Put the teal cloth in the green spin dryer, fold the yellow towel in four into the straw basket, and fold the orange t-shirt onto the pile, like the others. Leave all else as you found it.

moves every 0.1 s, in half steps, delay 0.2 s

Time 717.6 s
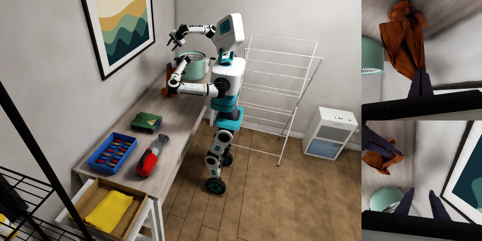C539 R475665703456572554430435529046e561635715 L471696679449550570419498442003e485680560

R521522512474492500500 L504474442494522498500
R523522512476492502503 L506474444496522498500
R523522512476492502500 L506472444496520498500
R523520514476492502500 L504472442494520500500
R523520512476494500500 L504474444494522500500
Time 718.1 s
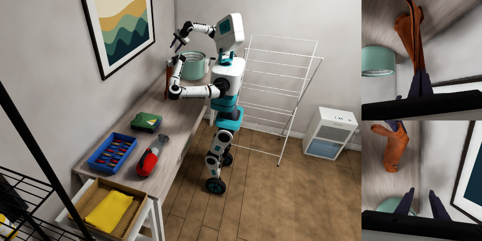C539 R482671706452581533429441539048e570642730 L472689663464554576409497459003e489679541

R521522510476494500500 L506474446494522498500
R518528501474492502500 L505476452496518498500e516494465
R517536493474492502500 L505478460496516498500
R515538487476492500500 L506478468496516500500
R511540485476492500500e528532526 L506478470496516500500
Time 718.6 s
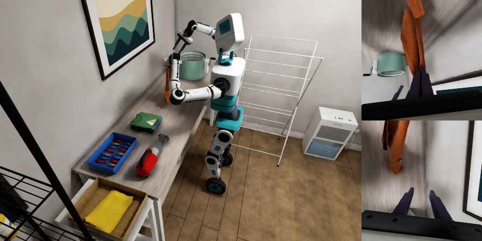C539 R487677708448585510427450546049e579652741 L473682649479558579403497476003e493679529

R511540483476492502500 L506478468496516498500
R513538483476494502500 L506478468496516498500
R513538483474494502500 L506476470496516500500
R513538485474492502500 L506478470496516500500
R513540485476492500500 L506478470496516498500
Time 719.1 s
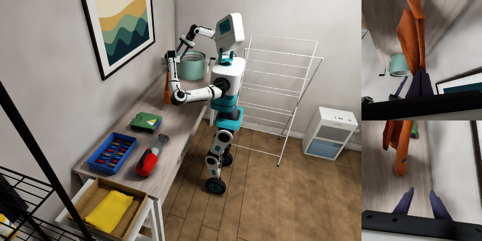C539 R491688703446584487425460552049e587662748 L475675640491561579400497491003e494678527

R513538485476492500500 L506478468496516498500
R513538483476492502500 L506478468496516500500
R513538485476492502500 L506478468496516500500
R513536485476492502500 L506478470496516500500
R513536483474492502500 L506478472496514498500
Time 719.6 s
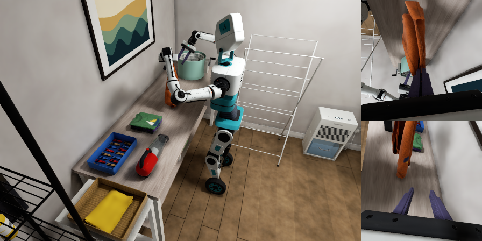C539 R494699699447577465421471554049e595673753 L477669632503563577400498506003e494676527

R508536476474492502500 L506484476496512498500
R504534470476492502500 L505488482498508500500
R500534466476492502500 L505492488498506500500
R499534464476494502500 L505494490498506500500
R499532464476492502500 L504496494498506500500
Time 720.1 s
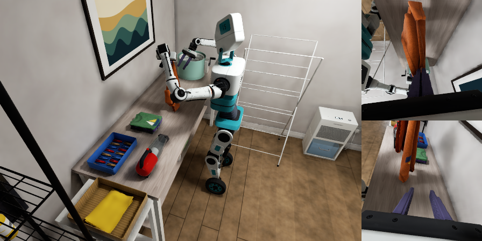C539 R496708693449565444418482554049e601681754 L478665625512565575401499517003e494674529

R499532462476492502500 L504494494500506500500
R499532462476492500500e494520502 L505494492500506500500
R499532462476492500500e492518501 L507494492498506500500
R499532464476494502500 L507496492
R498530466476494502500 L505496492498504500500
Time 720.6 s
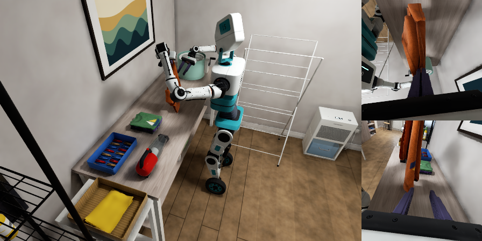C539 R496718681453548426414494550049e599687754 L480663623517566573403499523003e494673530

R500524474480494503500 L503494492500506498500
R499518480486496503500 L502496496
R499510488492498501500 L502500498
hold
hold
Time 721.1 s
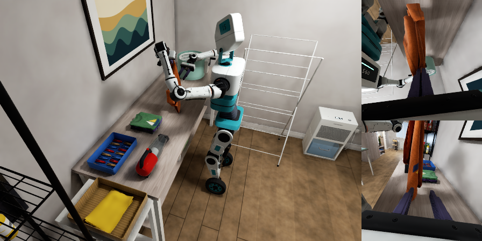C539 R495724675455534417412500547049e597694754 L480662622519567572403500526003e494673530

hold
hold
hold
hold
hold
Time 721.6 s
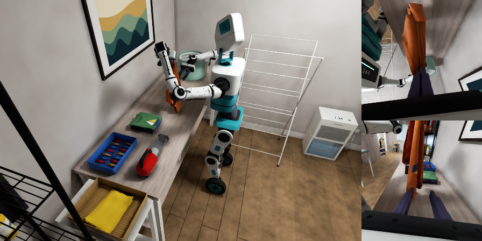C539 R495724675455534417412500547049e597694754 L481662622519567572403500526003e494673530

hold
hold
hold
hold
hold
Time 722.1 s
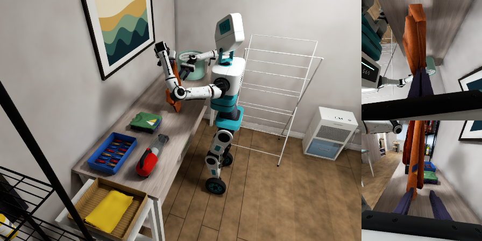C539 R495724675455534417412500547049e597694754 L481662622519567572403500526003e494673530

hold
hold
hold
hold
hold
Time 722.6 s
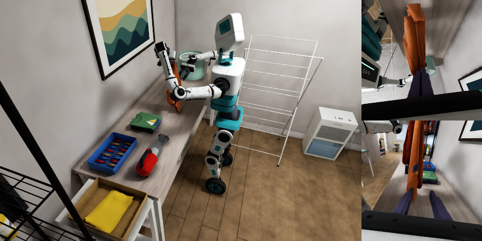C539 R495724675455534417412500547049e597694754 L481662622519567572403500526003e494673530

hold
hold
hold
hold
hold
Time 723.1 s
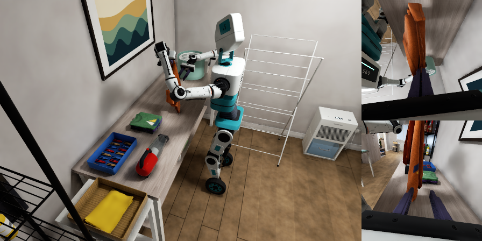C539 R495724675455534417412500547049e597694754 L481662622519567572403500526003e494673530

hold
hold
hold
hold
hold
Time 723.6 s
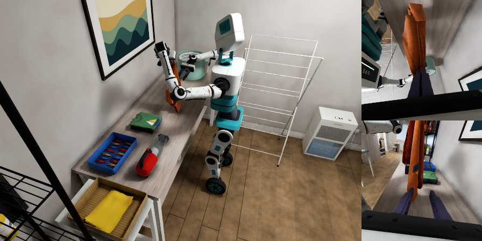C539 R495724675455534417412500547049e597694754 L481662622519567572403500526003e494673530

hold
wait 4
R500500496 L498500500
R501498492
R501498486 L496500502
R501496482500502500500 L494500502
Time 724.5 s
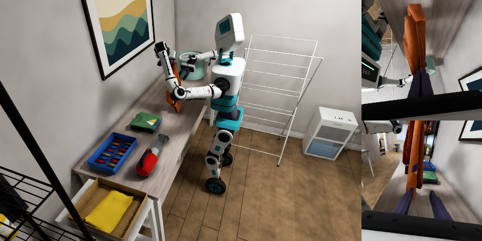C539 R495724674455534417412500547049e596694754 L480662622519567572403500526003e494673530

R502494476500504498500 L492500501e500492502
R502492472500504498500 L490500501
R502492464502504500500 L488498503
R501492458502504500500 L484500505
R501490456500506500500 L484500505
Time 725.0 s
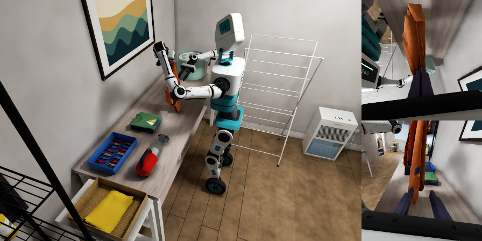C539 R496722668454534418413500550049e595692754 L478662622519567572403500526003e493672531

R501490454500506498500 L484500503
R501488454502506498500e476472498 L484500503
R501488454502506500500e470464496 L484500503500500502500
R501490454502506500500e468460492 L484500503
R503490452500504498500e466450492 L484500505
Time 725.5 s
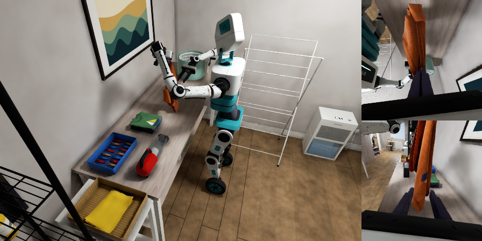C539 R496719654449536422416500555049e589687753 L473662623519567572403500526003e492672534

R501490454500504498500e459436483 L484500505
R501490458502506500500e460414475 L484498503
R503490462e460400463 L486498503
R504492466500504498500e463398455 L488500503
R502494476e469414454 L492500501
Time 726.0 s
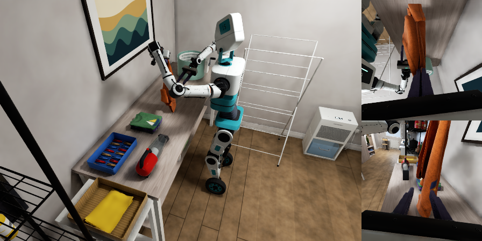C539 R496717643446537424418500558049e579667747 L469662624519567572403500526003e491671537

R499496482e479436462 L494500502
R499498488500502500500e484460473 L496498502
R501500492e491476483
Re497488492 L498500500
hold
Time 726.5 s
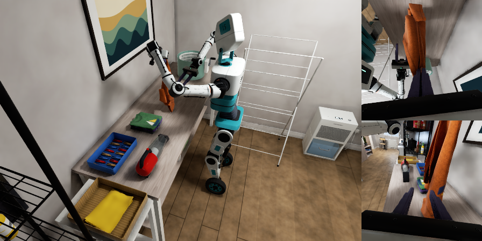C539 R496716638444537426420501560049e573651738 L467662625519567572403500526003e491670538

hold
hold
hold
hold
hold
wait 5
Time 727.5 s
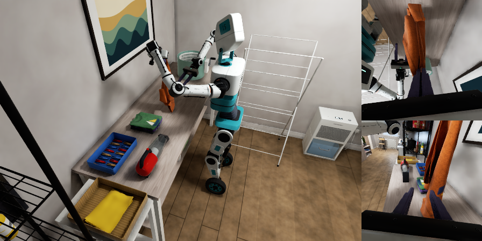C539 R497716637444537426420500560049e573651738 L467662625519567572403500526003e491670538

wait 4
R494498496
R489498491502498500497
R483498485502498500507
R477498480500498500505
R473498478500496500500
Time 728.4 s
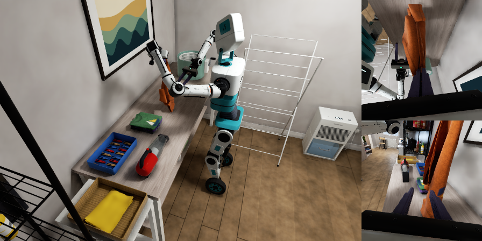C539 R494715635445538425419500559047e570650737 L467662625519567572403500526003e491670538

R471498478500496500506
R473498478500496500500
R476500476
R476504476500498500500
R478508474
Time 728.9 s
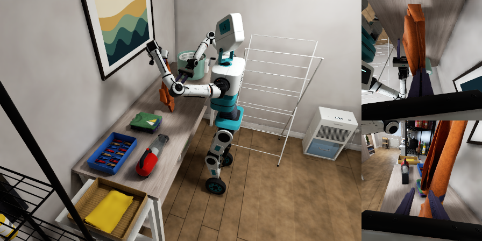C539 R486715629448538424417500556042e563654734 L467662625519567572403500526003e491670538

R480510475
R482512475e470494470
R482512473e470498470
R482512475e472496470
R487510481e480496475
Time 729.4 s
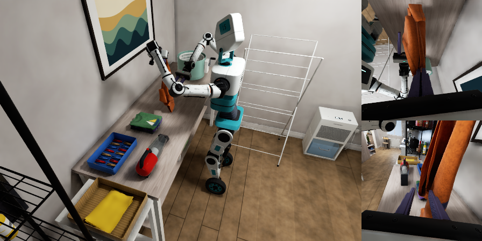C539 R481718621448538423417500556042e554654727 L467662625519567572403500526003e491670538

R491506487e487496483
Re495498492
hold
hold
hold
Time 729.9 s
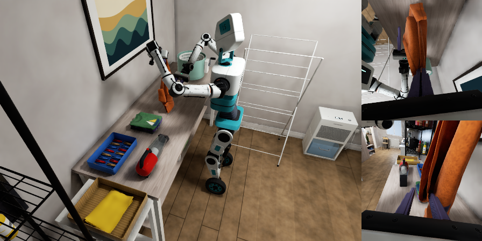C539 R479719619448538423417500556042e551654723 L467662625519567572403500526003e491670538

R500502500500500500460
R500502500500500500460
R500500500500500500460
R500500500500500500468
hold
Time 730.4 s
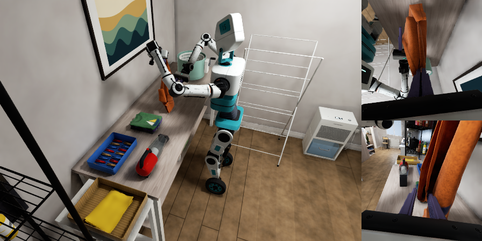C539 R479719619448538423417500556010e551654723 L467662625519567572403500526003e491670538

hold
hold
hold
hold
hold
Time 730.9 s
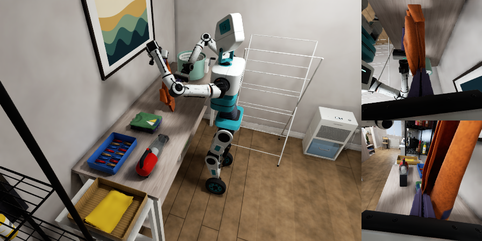C539 R479720619448538423417500556003e551654723 L467662625519567572403500526003e491670538

R504498502 L502500500
R508496505502498500500 L504500500498500500500
R514492507504498498500 L506500498496500500500
R519488511 L508498497494502502500
R525484516506498496500 L512498495494502502500
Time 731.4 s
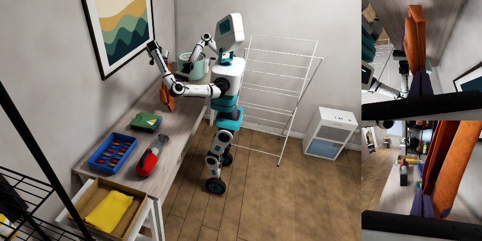C539 R481719620449539424417500555003e552653724 L468662624519568571403500526003e491670538

R531482520508496495500 L514498495494500502500
R537478523508496495500 L516500495492502501500
R542476525508496495500 L517500493490502503500
R542474527510496495500 L519498493490502503500
R544474525510496495500 L519498493490502503500
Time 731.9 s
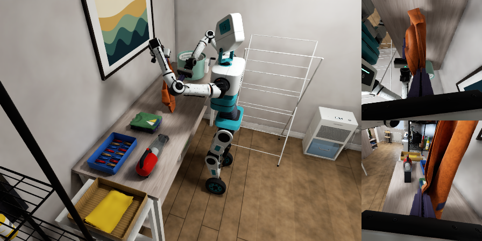C539 R490713626453547425415499553003e562649730 L472662623518573566404500527003e491667539

R544474525511496493500 L519498493490502501500
R542476527511496493500 L519498493490502501500
R542476527509496493500 L519498493490502503500
R544474525508496495500 L519498493490500503500
R544474525510496495500 L519498493490500503500e508480497
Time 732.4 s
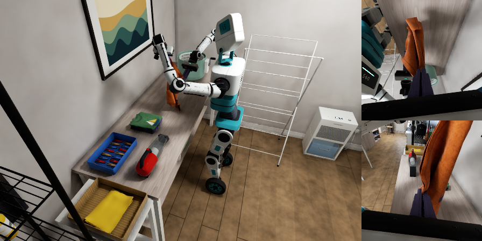C539 R502706633458556429414500551003e575649738 L477662621517580558404500528003e492664540

R542474525511496493500 L519498493490502503500e510474497
R538474527511496493500 L519498493490502503500e508478501
R534474526512496495500 L518500495490502503500e508480501
R528472526512496495500 L517500493490502503500e508480499
R522470526514496495500 L517498493492500505500e510480497
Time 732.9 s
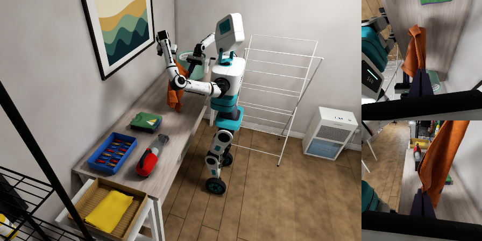C539 R513699640463565434412499548003e586649742 L482661619515586550404499529003e494658540

R514470525516496495500 L515498493492500505500e510480497
R510470525518498495500 L515498493492500505500e510480497
R506468524518498497500 L514500495491502507500e510482497
R504466526518498497500 L514500495493502510500e512482495
R502466526518498497500 L514498495493500508500e512480495
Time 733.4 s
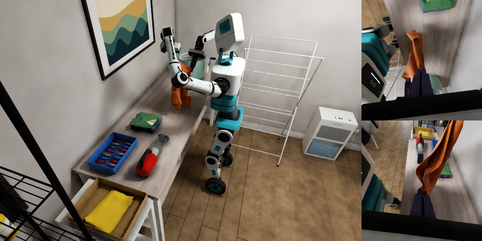C539 R517690648468577445411495545003e590645741 L486661617509590542405496530003e497653539

R500468524518498497500 L514498495491500507500e512480495
R500468524520498499500 L514500495491500507500e512480497
R502466526520498497500 L514500495491500509500e514482497
R502464526518498497500 L514498495493500510500e514482497
R502466526518498497500e487484483 L514498495493502508500e514480497
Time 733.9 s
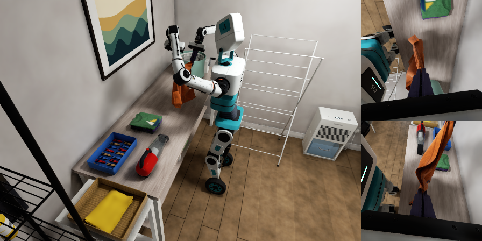C539 R518681655470585458410490542003e590638735 L490661616502593535405491530003e501648537

R500468526520498497500e485484483 L512498495491502507500e514480497
R500468528520498497500 L513498493491500507500e514480499
R502464526520498499500e487484479 L515500493491500507500e514482497
R502464526520498499500e481490483 L514498495493500510500e516482497
R500466526518498497500 L514498495493500510500e516480499
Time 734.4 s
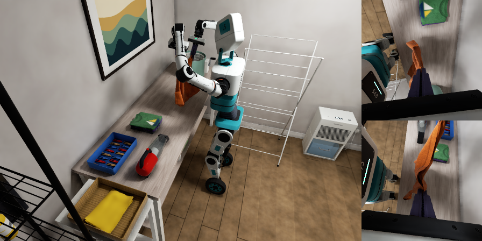C539 R518671663473593475409484538003e587633730 L494661614494596528406485531003e505642537

R500468526518498497500 L512498495491500507500e516480499
R502470524518500497500 L512498495493500508500e516480499
R502472522516500499500 L512498495494500506500e516484499
R501476516512498499500 L508498497496500506500e512488501
R501482514510498499500 L506500498496502504500
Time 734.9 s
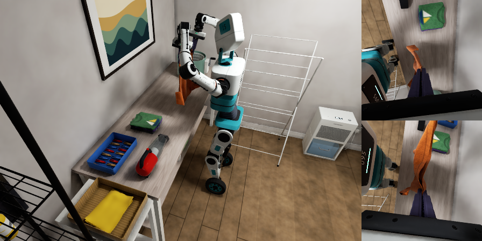C539 R519663669475596488408481534003e584629725 L497660613488597522407481532003e509637536

R499488510 L504500498
R500494506504500500500 L502500498498500502500
hold
R500498500
hold
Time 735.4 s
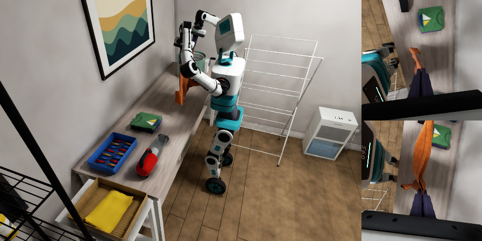C539 R519660671476597493408479533003e584627722 L498660613486597520408480533003e510636537

hold
hold
hold
hold
hold
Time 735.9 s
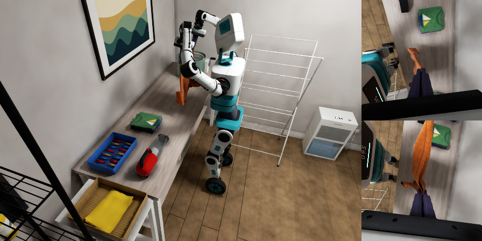C539 R519660671476597493408479533003e584627722 L498660613486597520408480533003e510636537

hold
hold
hold
hold
hold
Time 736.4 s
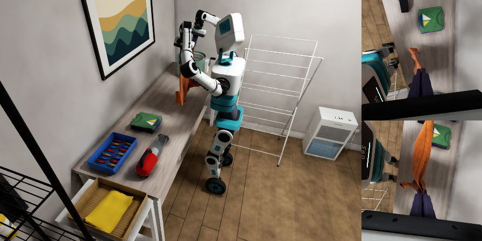C539 R519660671476597493408479533003e584627722 L498660613486597520408480533003e510636537

hold
hold
hold
hold
hold
hold
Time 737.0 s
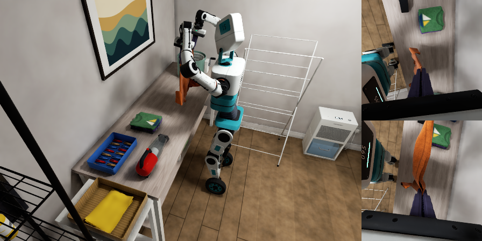C539 R519660671476597493408479533003e584627722 L498660613486597520408480533003e510636537

hold
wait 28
B498500500
B490500500
B476500500
R506498498 B461500500
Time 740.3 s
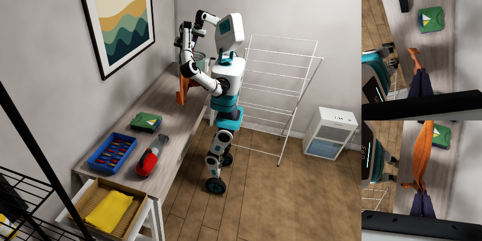C539 R519660671476597493408480533003e585627722 L498660613486597520408480533003e511636536

B451500500
B450500500
B458500500
B473500500
B490500500
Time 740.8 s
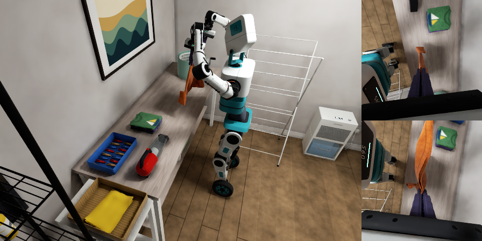C539 R541660663476597493408479533003e607627714 L520660605485597520408479533003e533636528

hold
hold
hold
hold
hold
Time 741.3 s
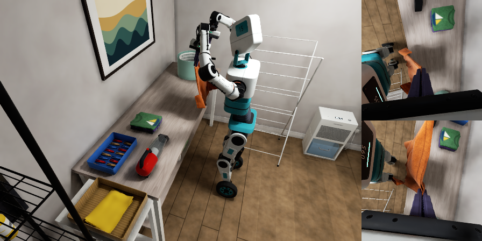C539 R544660662476597493408480533003e610627713 L523660604486597520408480533003e536636528

hold
hold
R504500498 L504500498
R508502499500500498500 L508502497498500498500
R514504497502500494500 L514502495494500498500
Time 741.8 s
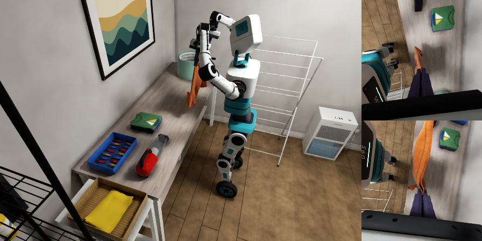C539 R545660661476597493408479533003e610627713 L524660603486597520408480533003e536636527

R520504495505500492500 L519504493492500495500
R528506494505500490500 L527506488490500495500
R537508493505502486500 L533508484488500493500
R541512491505502484500 L539510485489500491500
R543514491505500484500e505494492 L539516485487498491500
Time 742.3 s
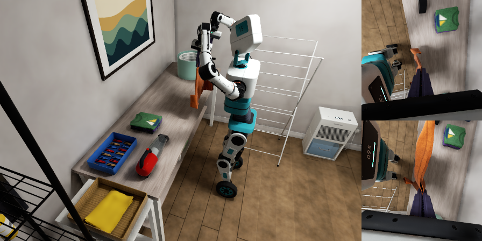C539 R550662660483598496407485533003e610626711 L529661601489599513407485534003e536635529

R541520491503500484500e506496496 L539522485489498491500
R539526493503500486500 L537526485489500491500
R532534494501500488500 L531532486491500489500
R526540494499500488500 L525538488493500489500e497508490
R520544495499500488500 L519544489495500492500e495512486
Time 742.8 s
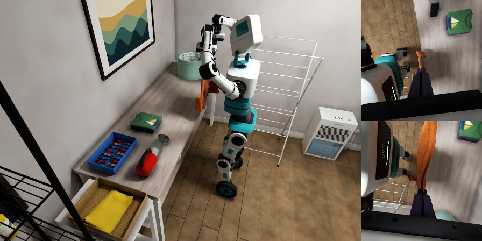C539 R561667658496600500406496533003e610626711 L539667597496600502406496534003e536635529

R518548495499500490500 L515550491497500492500e491516485
R514552497497500492500 L510552495499500492500
R508554499496500494500 L508552497499500492500
R504554500496500494500e495516514 L504554496496500494500
R504552500496500494500e495514512 L502554498496500494500
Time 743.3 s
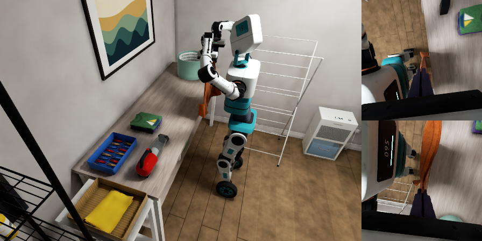C539 R566680657505600499406505533003e609630715 L544680594504600499406504534003e534640525

R502552500498500494500e489516513 L502552498498500494500
R498552502498500494500e485516511 L500552500498500494500
R498548502498500496500 L496548500498500494500
R498542502498500496500 L496542500498500494500
R500534500498500496500 L498534500
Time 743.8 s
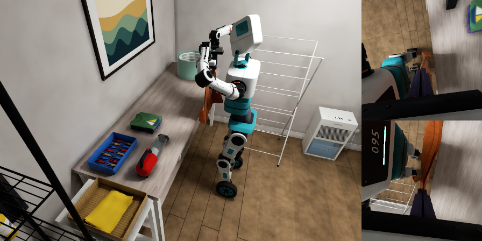C539 R566695657510599497406511533003e606634718 L544695594510599496406511533003e530646524

R498526500 L500526500500500498500
R500516500 L500516500500500498500
R500510500500500498500 L500510500
L500506500
hold
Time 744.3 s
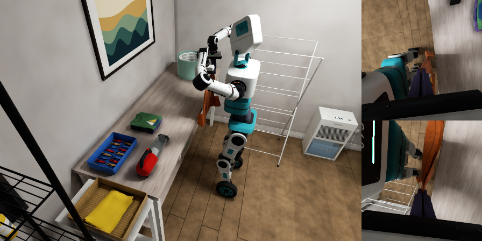C539 R566702657513599496407513533003e603636720 L544702594513599495407514533003e528649523

R500500500
hold
R500500500498500500500
hold
hold
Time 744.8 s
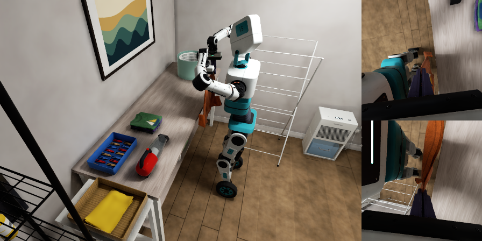C539 R566703657513599496407514533003e603636720 L544703594513599495407514533003e528649523

hold
hold
L498500502
hold
hold
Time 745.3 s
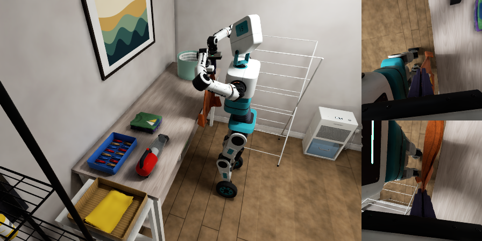C539 R566703657513599495407514533003e603636720 L544703594513599496407514533003e528649523

hold
hold
hold
hold
hold
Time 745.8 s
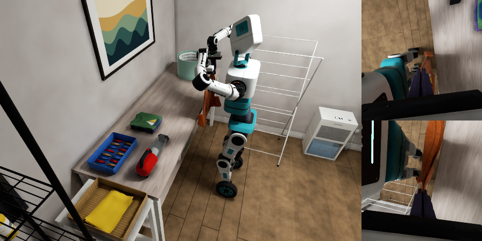C539 R566703657513599495407514533003e603636720 L543703594513599495407514533003e528649524

hold
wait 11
R496502502 L496502500
R490504503 L490504499e502498498
R482508505 L480508497
R476512504502500500500e488498493 L474512496
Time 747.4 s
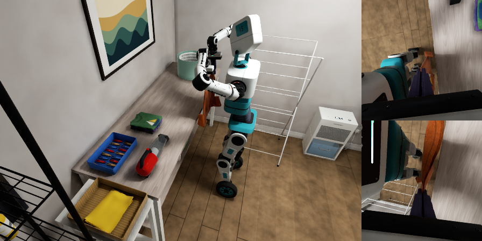C539 R566703657513599495407514533003e603637720 L543703594513599495407514533003e528649523

R475512508 L474512500
R479510513 L477510506
R488508521 L485508515
R496504530 L492504526
R500502534 L498502530
